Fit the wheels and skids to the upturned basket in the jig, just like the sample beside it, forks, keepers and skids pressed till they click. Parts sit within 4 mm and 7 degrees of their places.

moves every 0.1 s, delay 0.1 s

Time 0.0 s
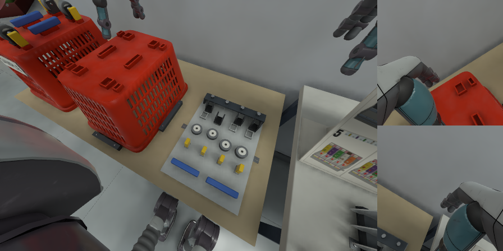C561 R580538315500600499547500588119t521486652i530630654m506630655e651515217 L450546362500600500453500412119t521514652i530370654m506370654e344549306

hold
R500499500 L500499500
R500495500e500501502 L500495500e499493499
R500490499e499501504 L500490500e498487498
R500486499e499497504 L499485499e497481496
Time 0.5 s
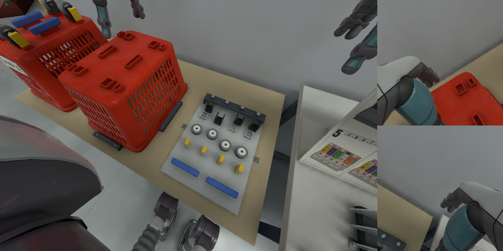C561 R581537315500600499547500589119t521486652i530630654m506630655e651516218 L450545363500600500453500412119t521514652i530370654m506370654e344549306

R500482500e498492503 L500482499e496476495
R500478500e498486502 L500478500e496471495
R500475500e497483501 L500475500e496467495
R500472500e497481502 L500472500e495462494
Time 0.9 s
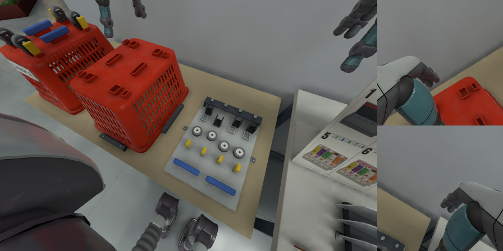C561 R582538317500600499547500588119t521486652i530630654m506630655e652522221 L451546365500600500453500412119t521514652i530370654m506370654e344547306

R499470500e497480502 L500470500e494458493
R499472500e497480501 L500472500e495461493
R500474500501500500500e498480500 L500474500501500499500e496465493
R500480500e498483499 L500479500e497473494
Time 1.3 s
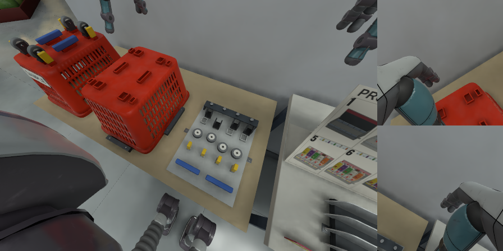C561 R582536319500600499547500589119t521486652i530630654m506630655e651523224 L452544367500600500453500412119t521514652i530370654m506370654e342539306

R500480499e498482499 L501480500e498473496
R500478500e498480499 L500478500e498468496
R500479500e498481500 L500479500e497469494
R500483500e498485500 L500483499e498474495
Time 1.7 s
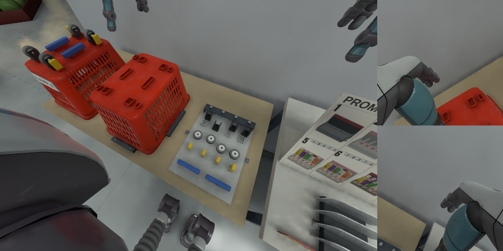C561 R583535320500600500547500589119t521486652i530630654m506630655e651523225 L453543368500600501453501412119t521514652i530370654m506370654e342533304

R500484500e498485500 L500483500e498475495
R500483500e498484499 L500483501e497474495
R500479500e498481499 L500480500e497466493
R500478500e498480499 L500478500e497461492
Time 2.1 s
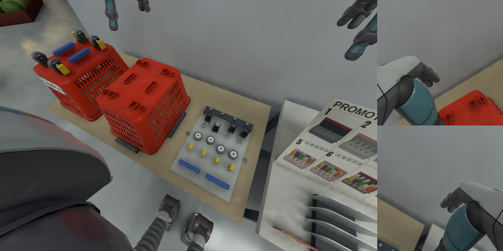C561 R584535322500600500546500589119t521486652i530630654m506630655e652525227 L454544370500600501453501412119t521514652i530370654m506370654e341529304

R500478499500500499500e497479498 L500477499e497459490
R500480499e498480498 L500479500e497465492
R500479500e497480497 L500479500e497465492
R500477500e497478496 L500478500e497462491
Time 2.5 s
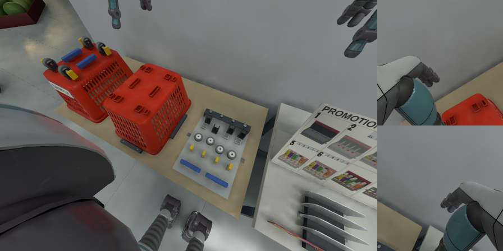C561 R586535324501600500546499589119t521486652i530630654m506630655e652524229 L455543372500600501453501412119t521514652i530370654m506370654e341520302

R500477500e497476495 L500477500e498459491
R500479499501500500500e497477494 L500478499e498462491
R499480499e497479495 L500479499501500499500e498466492
R500480499e496479495 L500479500e498465492
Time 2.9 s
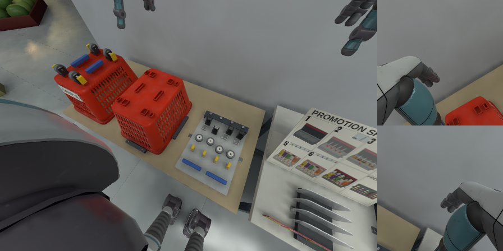C561 R588537328501600501546499589119t521486652i530630654m506630655e653527231 L457545376500600501453501412119t521514652i530370654m506370654e343515303

R500478500e495476494 L499479501e499460491
R500479500e495476493 L499480500e500458491
R500481500e494478493 L500480500e501459492
R500481500500500500500e493478492 L501480500500500500500e502457492
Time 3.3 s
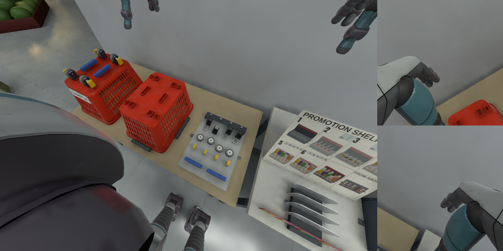C561 R590539334501600501546499589119t521486652i530630654m506630655e654528234 L460547382501600501453502412119t521514652i530370654m506370654e346509304

R501485501e493478490 L500484500e503456492
R501491501e492481489 L500490501e504459492
R501496501499500501500e494490493 L501496501499500500500e504472496
R501500502 L501500502e503487500
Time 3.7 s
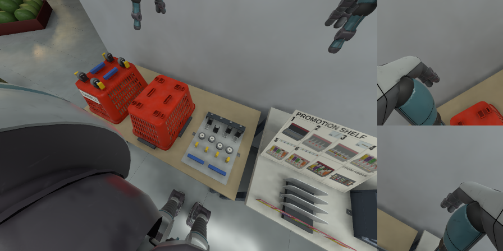C561 R595544342501600500546499589119t521486652i530630654m506630655e655530238 L465552390500600501453501412119t521514652i530370654m506370654e351501309

R501505502 L500504502
hold
hold
hold
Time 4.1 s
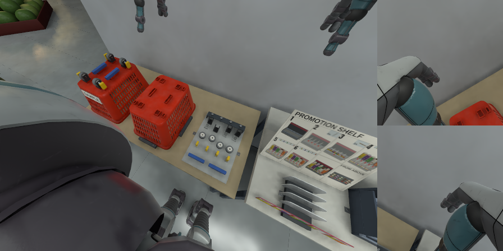C561 R596547344500600499546501589119t521486652i530630654m506630655e655531238 L465555392500600500453500412119t521514652i530370654m506370654e353499310

hold
B499501500
B498503501
B497507502
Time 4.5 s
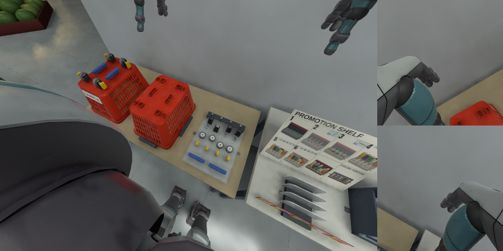C561 R596546344500600500546500589119t521486652i530630654m506630655e655531238 L465554392500600500453500412119t521514652i530370654m506370654e353499311

B496511503
B494515503
B492518504
B491522505
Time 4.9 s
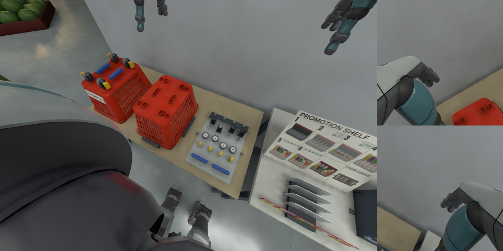C561 R596546344500600500546500589119t521486652i530630654m506630655e656531238 L465554392500600500453500412119t521514652i530370654m506370654e353499310

B490525505
B488527506
B487530507
B486532507
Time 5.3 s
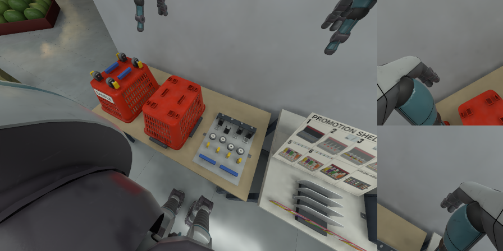C561 R596546344500600500546500589119t521486652i530630654m506630655e656531237 L465554392500600500453500412119t521514652i530370654m506370654e354499310

B485534507
B484536508
B484538509
B483539509
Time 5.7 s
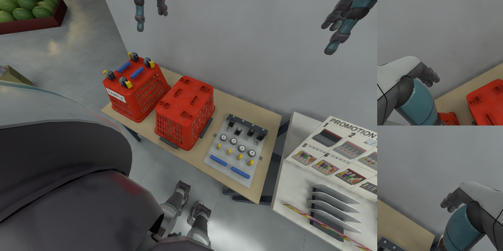C561 R596546344500600500546500589119t521486652i530630654m506630655e657531238 L465554392500600500453500412119t521514652i530370654m506370654e355499311

B483540509
B483540509
B483540509
B482540509
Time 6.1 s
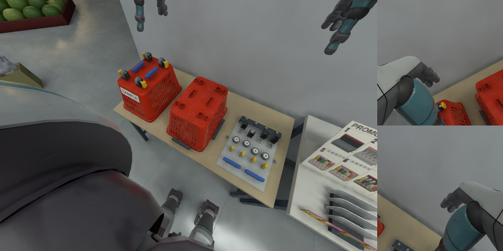C561 R596546344500600500546500589119t521486652i530630654m506630655e657531237 L465554392500600500453500412119t521514652i530370654m506370654e355499310

B482539509
B483538509
B484537508
B485536508
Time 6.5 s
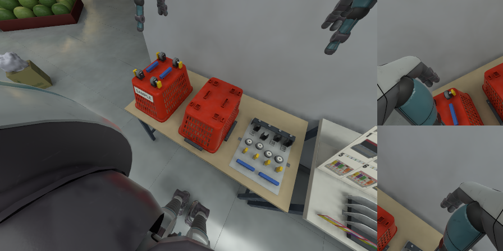C561 R596546344500600500546500589119t521486652i530630654m506630655e657531238 L465554392500600500453500412119t521514652i530370654m506370654e355499311

B486534507
B486532507
B487530507
B488527506
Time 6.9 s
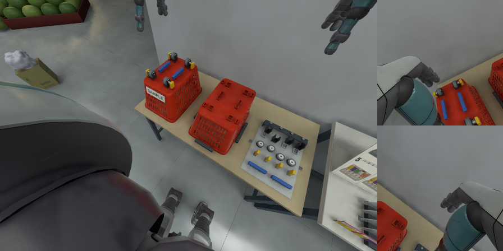C561 R596546344500600500546500589119t521486652i530630654m506630655e655531238 L465554392500600500453500412119t521514652i530370654m506370654e353499310

L501499499 B490523505
B491520505
B493517504
B494514503
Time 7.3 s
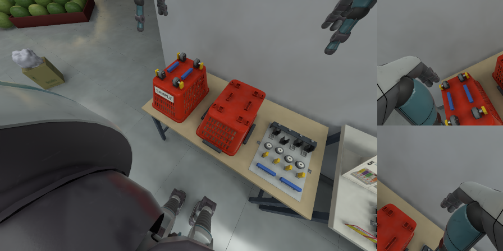C561 R596546344500600500546500589119t521486652i530630654m506630655e656531238 L465554392500600500453500412119t521514652i530370654m506370654e354499310

B496510502
B497507502
hold
hold
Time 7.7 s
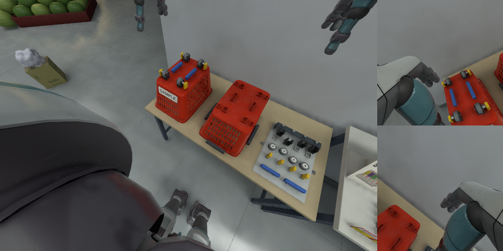C561 R596546344500600500546500589119t521486652i530630654m506630655e656531238 L465554392500600500453500412119t521514652i530370654m506370654e353499310

hold
hold
hold
hold
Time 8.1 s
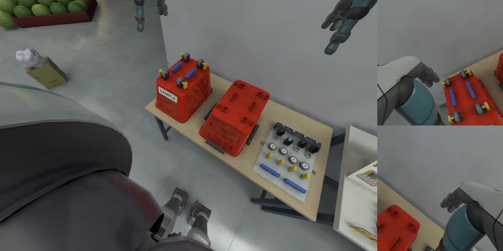C561 R596546344500600500546500589119t521486652i530630654m506630655e655531238 L465554392500600500453500412119t521514652i530370654m506370654e352499310

hold
R499501500
R498502500500500502500
R495505501500500505500
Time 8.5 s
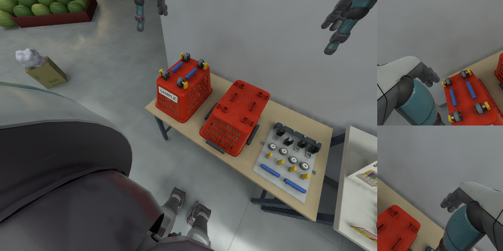C561 R596546344500600500546500589119t521486652i530630654m506630655e655531238 L465554392500600500453500412119t521514652i530370654m506370654e353499310

R492506501500500507500
R488508501500500509500
R484510501499500512500e501508498
R481512501499500515500e501509497
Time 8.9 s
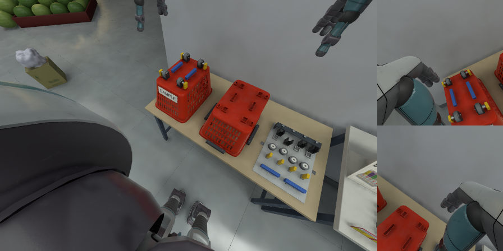C561 R591549344489599499546506589119t521486652i530630654m506630655e655533238 L465554392500600500453500412119t521514652i530370654m506370654e353499310

R478512500499501517500e501512497
R476512499498502520500e502516497
R473510499498502523500e502518496
R471509499497503525500e501520495
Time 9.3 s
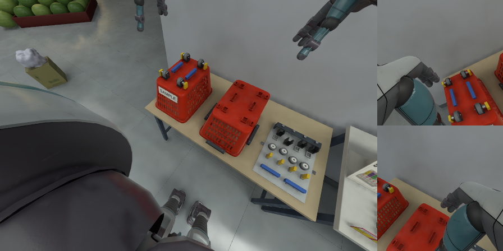C561 R580554344464593498544520587119t521486652i530630654m506630655e656538237 L465554392500600500453500412119t521514652i530370654m506370654e352499310

R469505498496504527500e501520494
R468502497495505530500e501521493
R468500497493506533500e501525492
R471494498491508535500e500526491
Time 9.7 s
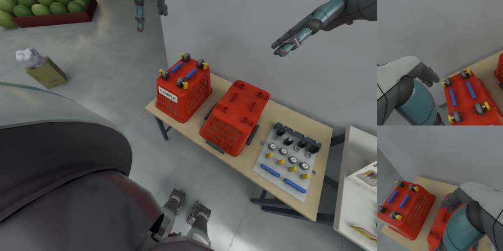C561 R565555343430572496538542583119t521486652i530630654m506630655e656546235 L465554392500600500453500412119t521514652i530370654m506370654e353499310

R474489499490509537500e500525490
R478486499488510538500e500527488
R484482501486511540500e499529488
R491477503484512542500e498528486
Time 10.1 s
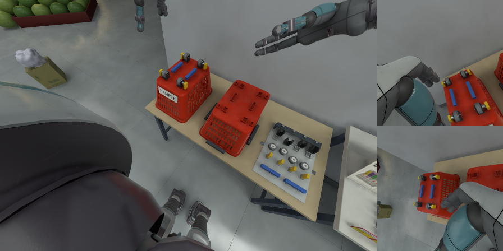C561 R553548343404526500519569570119t521486652i530630654m506630654e656557232 L465554392500600500453500412119t521514652i530370654m506370654e353499310

R499478506481512543500e498529485
R508477509479512544500e497528484
R517477513478513545500e497528482
R527482516476514546500e496529481
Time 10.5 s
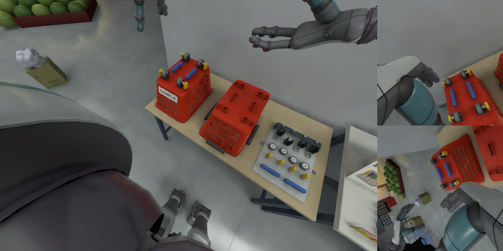C561 R554535347407469518480586547119t521486652i530630654m506630654e655568226 L465554392500600500453501412119t521514652i530370654m506370654e353499310

R537488519474513547500e495529480
R545495520473513548500
R552504521472513548500
R557516521471512548500
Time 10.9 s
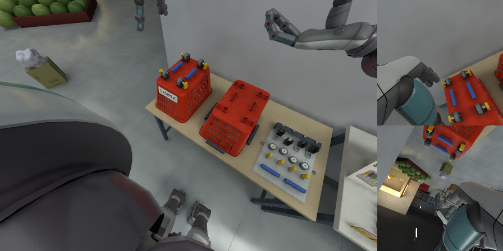C561 R572529356449433553433570525119t521486652i530630654m506630654e654578218 L465554392500600500453501412119t521514652i530370654m506370654e352499310

R561526519471512548500
R562537517471512549500
R562548513471512549500
R559558508471511549500
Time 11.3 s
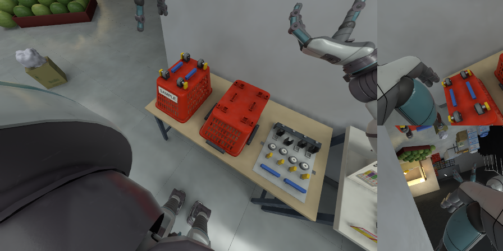C561 R599542366505447585404520518119t521486652i530630654m506630654e651588208 L465554392500600500453500412119t521514652i530370654m506370654e352499310

R555565502472512548500
R550572496472512547500
R544577490473513546500
R538579483474513544500e491514475
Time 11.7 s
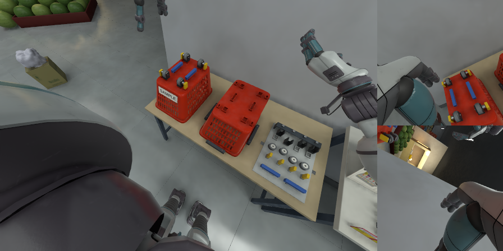C561 R623572366539502592414466537119t521486652i530630654m506630654e648595198 L465554392500600500453500412119t521514652i530370654m506370654e352499310

R530579477475514542500e491514475
R525575472475514539500e492510475
R522569467476515536500e492507476
R520562463478516533500e493504476
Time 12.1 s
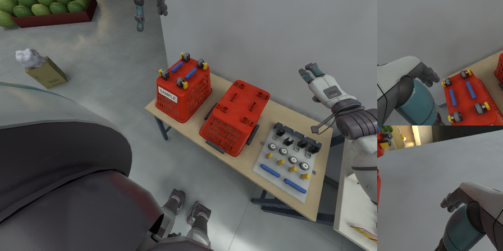C561 R636606355537557573453444568119t521486652i530630654m506630654e644599187 L465554391500600500453500412119t521514652i530370654m506370654e352499310

R517556459479517529500e495502476
R517548458480517525500e496500477
R517539457481517522500e497497479
R518530457482517518500e498494480
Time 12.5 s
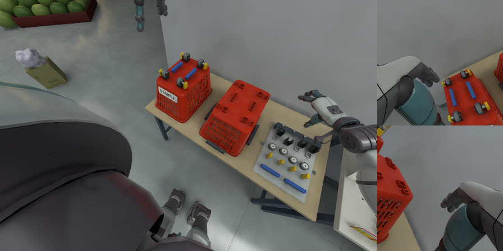C561 R642630337521587545493456589119t521486652i530630654m506630654e642600177 L465554392500600500453500412119t521514652i530370654m506370654e352499310

R517525458484516515500e499493482
R516519461486515512500e500493484
R515514464487514509500e500493486
R514509467488512507500e500493488
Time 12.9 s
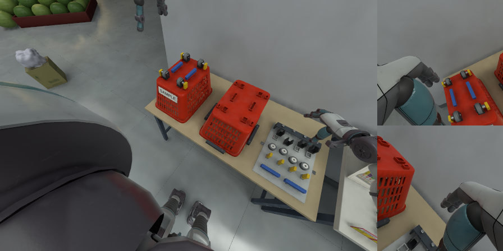C561 R648640321509597524519475595119t521486652i530630654m506630654e641597168 L465554392500600500453500412119t521514652i530370654m506370654e352499310

R513506471489511505500e501492490
R511506474491510504500e501493492
R509503478492508503500e501494493
R507501482493507503500e500496495
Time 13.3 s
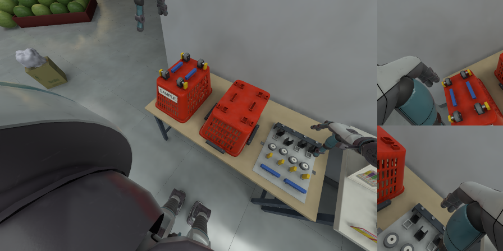C561 R653644306502600507537493592119t521486652i530630654m506630654e641594163 L465554391500600500453500412119t521514652i530370654m506370654e352499310

R506501486495505502500e500497496
R504501489496504501500
R502502493497503501500
R501499498
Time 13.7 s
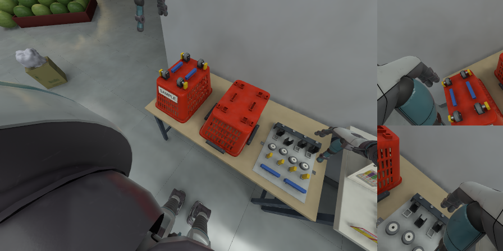C561 R655645300499600500544500590119t521486652i530630654m506630654e641593161 L465554392500600500453500412119t521514652i530370654m506370654e353499310

hold
R500500499
hold
hold
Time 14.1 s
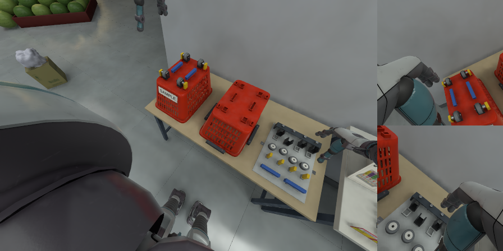C561 R655644299499600499545501589119t521486652i530630654m506630654e642592161 L465554392500600500453500412119t521514652i530370654m506370654e353499310

hold
R497500499t500502501i500498501m500498500 L496501495500501500500
R495500498t500505501i500495501m500494500 L492501491501502499500
R494500497t500508501i500492501m500491500 L490501490501502498500
R494500497t500509501i500491500m500490500 L491502491501503499500
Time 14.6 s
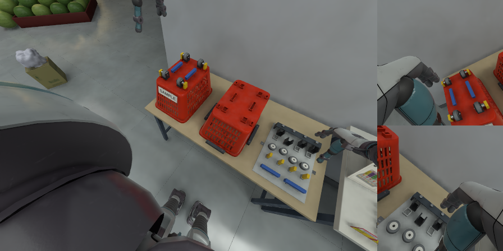C561 R654644299499600499545501589118t522489653i530627654m506628654e641592160 L464554390501600501452501412119t521514652i530370654m506370654e349504309

R495501498t500510500i500491500m500490500 L493503492501503499500e491528497
R496502498t500510500i500490500m500490500 L494503493501503499500e491523494
R496501498t500511500i500490500m500489500 L495502493501503499500e492519493
R495501497t500511500i500490500m500489500 L495504492501504499500e492506488
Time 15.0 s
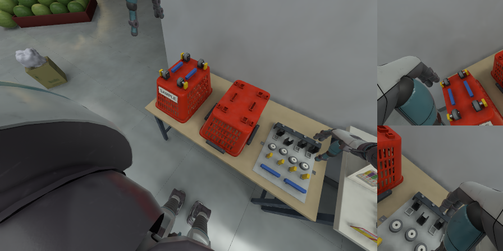C561 R652645298499600499545501590092t522502653i530614655m506614654e641592159 L461555386503600503448504415119t521514652i530370654m506370654e345517307

R494501497500501500500t500511500i500490500m500489500 L493506491502505498500e491488478
R492503496t500510500i500489500m500490500 L491507490502506497500
R492502496t500509500i500489500m500490500 L491507489502506497500
R489506494500501500500t500509500i500489500m500489500 L490513488503508496500
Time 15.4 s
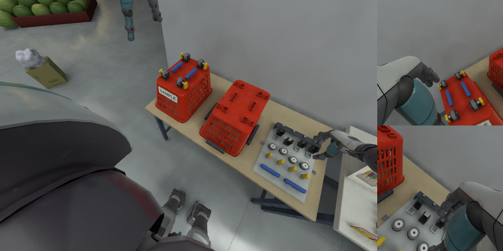C561 R650645297499600500545501589064t522515653i530600655m506600654e641592158 L458557383506600505442508419119t521514652i530370654m506370654e342514299

R486508493500502500500t500509500i500494500m500489500 L488522487504511495500
R481511491500502500500t500509500i500494500m500495500 L487529487505514493500
R477514489500502500500t500503500i500496500m500497500 L489534489506515492500
R476517488499503500500t500503500 L491535493506515492500
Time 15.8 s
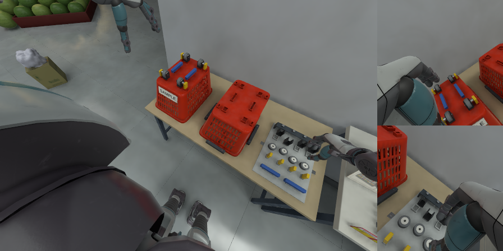C561 R644649294499600500547500588042t522526653i530590655m506588655e638593155 L454566378514599509431516429119t521514652i530370654m506370654e338506285

R477520489499503500500t500504499i500496499m500497499 L494537497506515492500
R478522490500503500500t500501500i500499500m500499500 L497537500506515493500
R479524490500503499500t500501500 L499536501505515493500
R480525490500503499500 L500532501505514494500
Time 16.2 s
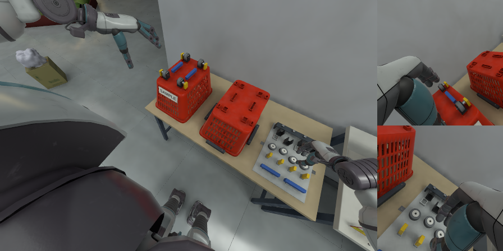C561 R634657289499600500551501586035t522530653i530585654m506586654e634599151 L452581376528595514420531448119t521514652i530370654m506370654e335514281

R481526490499503500500 L500529502505512495500
R483527491499503500500 L501527503504509496500
R485527492500503500500 L503525503502507497500e501522510
R487526493500503500500 L503521504501504499500e502516510
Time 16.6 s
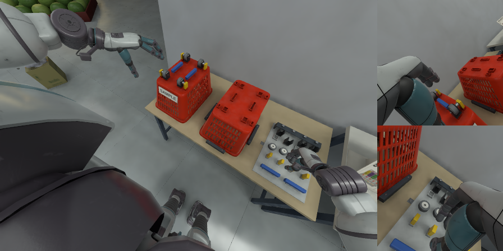C561 R627667285499600500555501584036t522530653i530586655m506586654e627606148 L453593377538591515416541465119t521514652i530370654m506370654e334528283

R489525494 L503516503
R492522496500502500500 L501510502
R493521496500502500500 L500506500500500500500
R495519497
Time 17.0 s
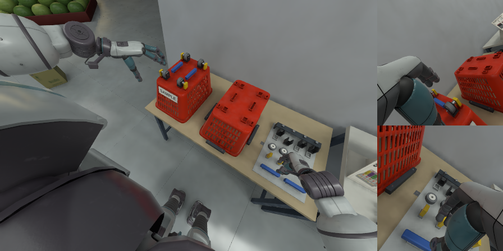C561 R622678283499600500558501582036t522530653i530586655m506586654e620613146 L454600378540591514415542468119t521514652i530370654m506370654e334533286

R496517497500501500500
R497515498
R498513499
R499511500
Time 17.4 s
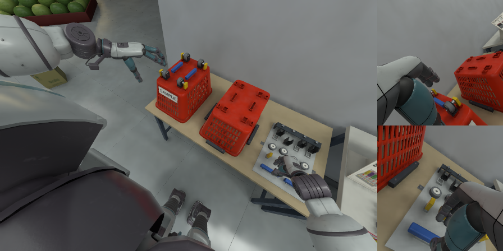C561 R620685282499600500559501581036t522530653i530586655m506586654e615616146 L454600378540591514415542469119t521514652i530370654m506370654e334533287

R500508500
R500505500
hold
hold
